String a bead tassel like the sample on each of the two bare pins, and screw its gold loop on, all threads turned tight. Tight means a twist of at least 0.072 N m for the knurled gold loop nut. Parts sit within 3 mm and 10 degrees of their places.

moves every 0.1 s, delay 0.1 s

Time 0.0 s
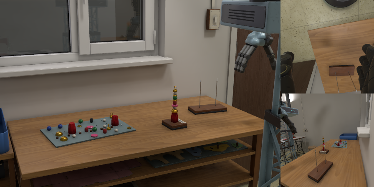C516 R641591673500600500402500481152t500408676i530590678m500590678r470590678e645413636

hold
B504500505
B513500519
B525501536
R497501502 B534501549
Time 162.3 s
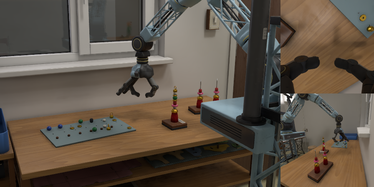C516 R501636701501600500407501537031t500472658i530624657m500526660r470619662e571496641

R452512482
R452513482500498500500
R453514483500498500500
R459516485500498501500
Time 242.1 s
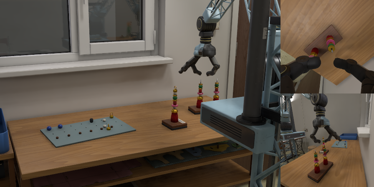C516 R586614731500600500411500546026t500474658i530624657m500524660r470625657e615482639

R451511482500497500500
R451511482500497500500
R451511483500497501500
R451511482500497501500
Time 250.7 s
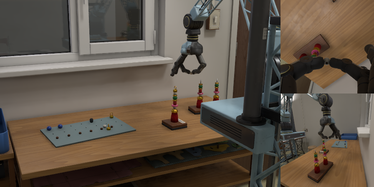C516 R573610728500600500408500539009t500482658i530595677m500514660r470594676e609480637

R523501509500501499500
R514506505500501499500
R505505502
hold
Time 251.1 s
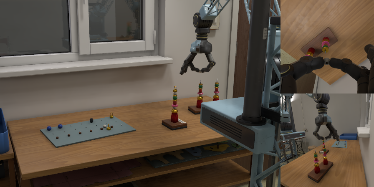C516 R584610732500600500409500540009t500482658i530595677m500514660r470594676e614481638

hold
hold
R500507500
R501513500
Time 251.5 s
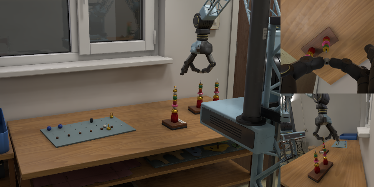C516 R584610732500600500409500540009t500482658i530595677m500514660r470594676e614481638

R500516499
R500515498
R500512499
R500508501
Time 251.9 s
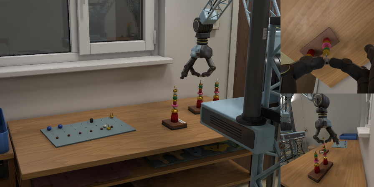C516 R584616731500600500409500540009t500482658i530595677m500514660r470594676e613483640

R500505501
R501504501
R501504501
R500504500
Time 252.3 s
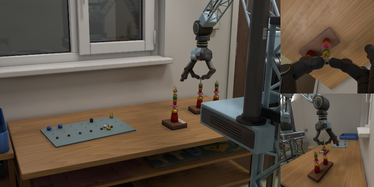C516 R584619732500600500409500540009t500482658i530595677m500514660r470594676e613484642

hold
R500501499
hold
hold
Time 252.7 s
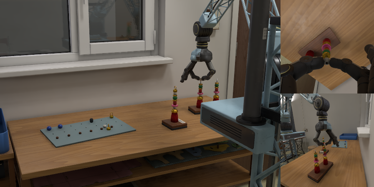C516 R585620732500600500409500540009t500482658i530595677m500514660r470594676e613485642

R500504500
R500508500t500503499m500494497
R500510500t500501500m500498499
R500508500t500499500m500501500
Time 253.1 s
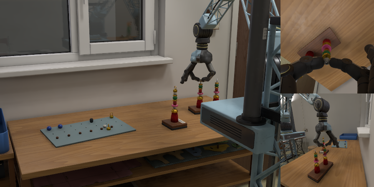C516 R585623732500600500409500540010t500481658i530595677m500514660r470594676e613485643

R500504500
Rm500501500
Rt500499500
Rt500497499m500503499
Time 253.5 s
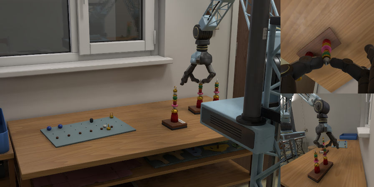C516 R585624732500600500409500540013t500480658i530595677m500516661r470594676e613486644

Rt500495500m500504500
Rt500496500i500505497m500504500r500506497
R500499500t500499500i500517491r500516491
R500491500i500520488r500517491
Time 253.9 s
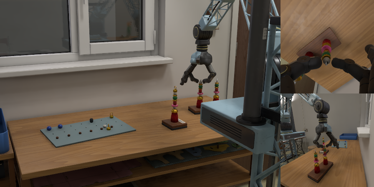C516 R585624732500600500409500540020t500476658i530597675m500520660r470597675e613486644

R500482499i500516490m500501500r500516490
R498476498500499500500t500497500i500514490m500504499r500513491
R495476497500498500500i500511492r500512491
R485482492500496500500m500503500r500509493
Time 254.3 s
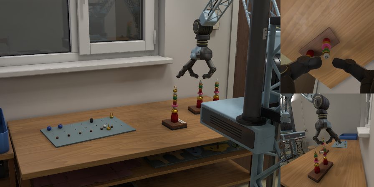C516 R584616731500600500408500539023t500476658i530619662m500522660r470617663e613483641

R474490486500494500500i500503497
R464499481500493500500i500502498r500502498
R458506477500492500500i500503497
R454510475500491500500i500504496
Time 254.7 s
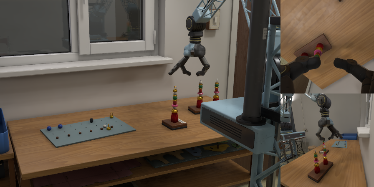C516 R571613725500600500405500531027t500474658i530621660m500524660r470624657e610480637

R453512474500490500500
R454512474500490500500
R455513474499491500500i500503497
R454513474499491500500
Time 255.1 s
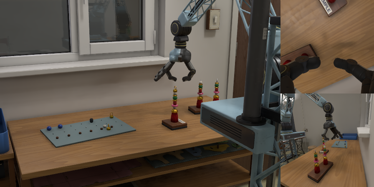C516 R551618714500600500401500516027t500474658i530621660m500524660r470624657e601480635

R453513475500490501500
R454512475500490501500i500503497e481506502
R455512474500491500500e480507502
R454513474500491500500
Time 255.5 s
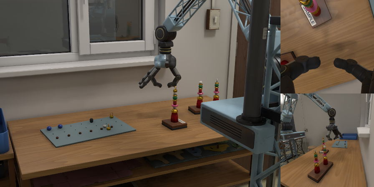C516 R531624703500600500400500502027t500473658i530620661m500524660r470624657e592483636

R454513474500491501500i500503497
R454512475500491501500
R454512475500490500500i500503497
R454512474500490500500i500503497
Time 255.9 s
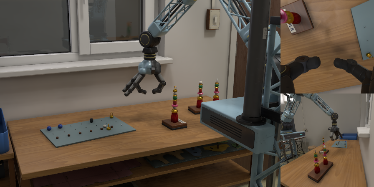C516 R510630692500600500401500488027t500473658i530619662m500524660r470625657e581487636

R455513474500491501500i500503497
R454512475500491501500i500503497
R454513474500490500500
R454513474501490500500i500505496
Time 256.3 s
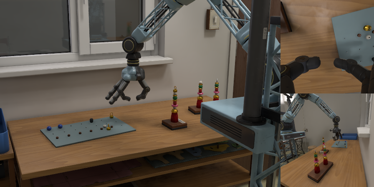C516 R490635681500600500404500473027t500473658i530616664m500524660r470625657e568493636

R455513475500491501500
R455513475500491501500
R456514476500491501500i500505496
R460516477500491501500i500505496
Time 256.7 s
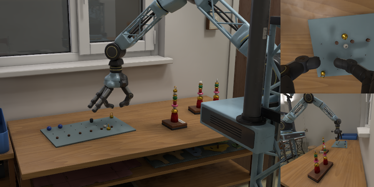C516 R469641670500600500408500460027t500473658i530620661m500524660r470625657e555501634

R468518482500493501500
R481517489501495501500
R491514495501496501500i500502498
R497508498
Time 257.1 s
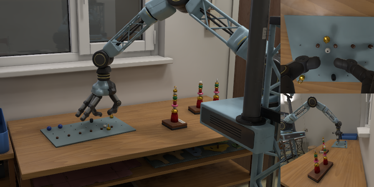C516 R458649663500600500413500451027t500473658i530623659m500524660r470625657e545510633

hold
R501500500500500500500
hold
R501501501
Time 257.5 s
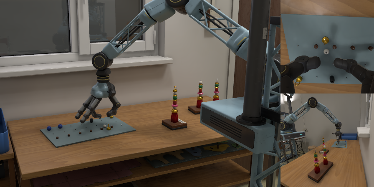C516 R457650663500600500414500450027t500473658i530623659m500524660r470625657e544511633

R501508500
R501516500
R500523500
R500525500
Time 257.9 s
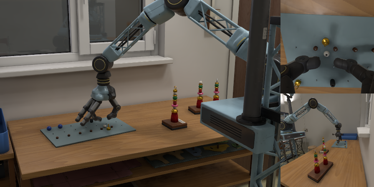C516 R457655663500600500414500450027t500473658i530623659m500524660r470625657e543513634

R501520500
R501514500
R500506500
R500502500
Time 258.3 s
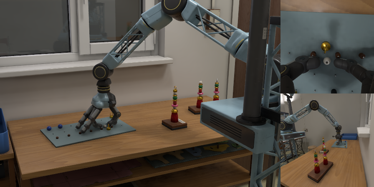C516 R457663663500600500414500450027t500474657i530623659m500524660r470625657e540518635

hold
Rt500500501
Rt500501501i500502498m500498500
Rt500504501m500495500
hold
Rt500504500m500495500
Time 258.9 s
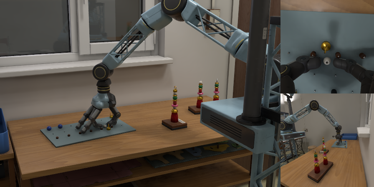C516 R457663663500600500414500450022t500476658i530622659m500521660r470625657e540519635

Rt500503500m500495500
Rt500503500m500495500
Rt500503500m500495500
Rt500504500m500495500
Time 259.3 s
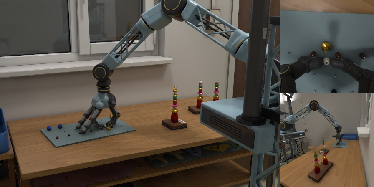C516 R457663663500600500414500450013t500479658i530622659m500516660r470625657e540519635

Rt500499500m500499500
Rt500501499i500502498m500497498r500499501
Rt500502498i500498501m500494496r500493506
Ri500494505m500495497
Rt500502499i500494505m500497499r500492506
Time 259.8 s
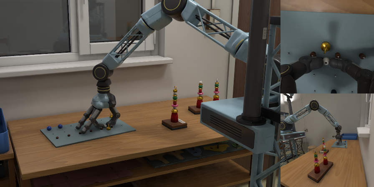C516 R457663663500600500414500450010t500480658i530621661m500514660r470623658e540519635

Rm500497499r500492506
Rt500503499i500497502m500496498r500492506
Ri500497502r500492505
Rm500495498r500492505
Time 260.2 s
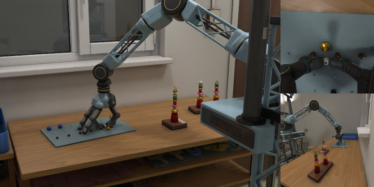C516 R457663663500600500414500450010t500480658i530616665m500513660r470615665e540519636

R501500500i500496503r500493505
R501496500r500493504
R501489500t500503499i500497502r500494504
R501479501500501499500i500499500
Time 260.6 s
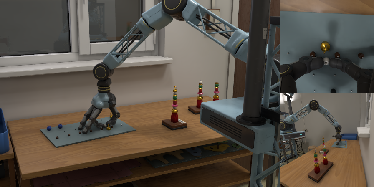C516 R457662663499600500414499450009t500481658i530613667m500513660r470611668e541518636

R503472502500502499500i500499500m500496498r500498501
R512471507500504500500t500502499i500498501
R523473512500506500500i500496503r500500499
R535476518500508500500r500501500
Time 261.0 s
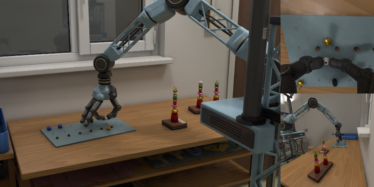C516 R460652664500600500412500453009t500481658i530610668m500513660r470605671e545511634

R542480522500509500500
R545483524499509499500i500500499r500501500
R547485524499509499500i500501499
R547487524500509500500
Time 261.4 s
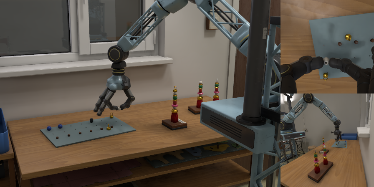C516 R477643673500600500406500465009t500481658i530607670m500513660r470607670e557500635

R547487524500509500500i500499500
R547487525500509499500
R547487525500509499500
R547486524499509499500
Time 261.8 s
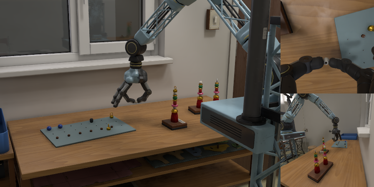C516 R498637683499600501403500478009t500481658i530606670m500513660r470607670e571492636

R547486524499509499500
R547487525500509500500
R547487524500509500500
R547486524500509499500
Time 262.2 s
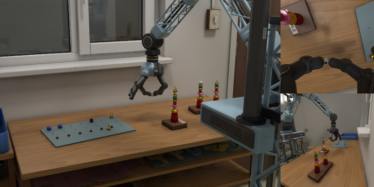C516 R519631694499600500400499492009t500481658i530606670m500513660r470607670e583486636

R547487524500509499500
R547487524500510500500
R548487525500510500500
R547487525500509499500
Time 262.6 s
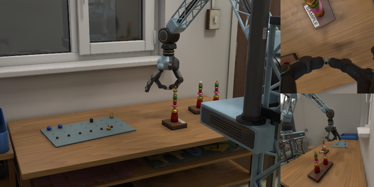C516 R539625704499600500400499506009t500481658i530606670m500513660r470607670e595481635

R547487524500509499500
R547487524500509499500e525497501
R547487524500509500500e525498502
R547487525500509500500
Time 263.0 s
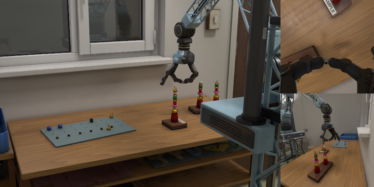C516 R560619715500600500402500520009t500481658i530606670m500513660r470607670e605479635

R547486525500509500500
R547487524500509500500
R547487524500509499500
R547487524500509499500
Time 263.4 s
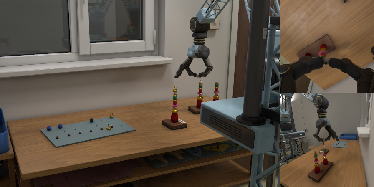C516 R581613725500600500406499533009t500481658i530606670m500513660r470607670e614479636

R546488524500509500500
R542492521500508500500
R535497518500507500500
R523502512500505499500
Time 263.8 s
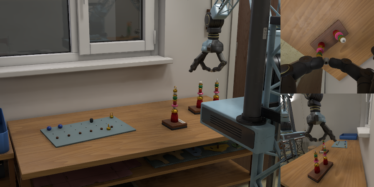C516 R601609735500600500411500546009t500481658i530606670m500513660r470607670e622481638

R514506507500503499500
R506505503
R502502501501501500500
hold
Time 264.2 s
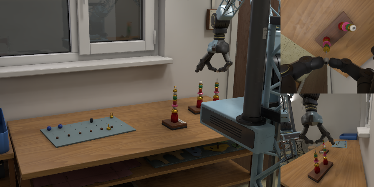C516 R609610739500600499414500550009t500481658i530606670m500513660r470607670e624483641

R499499500
hold
hold
R500506500
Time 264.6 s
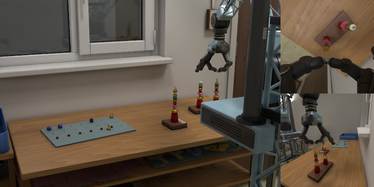C516 R608610739500600500414500551009t500481658i530606670m500513660r470607670e624483641

R500513500
R500516499
R499514499
R499511499
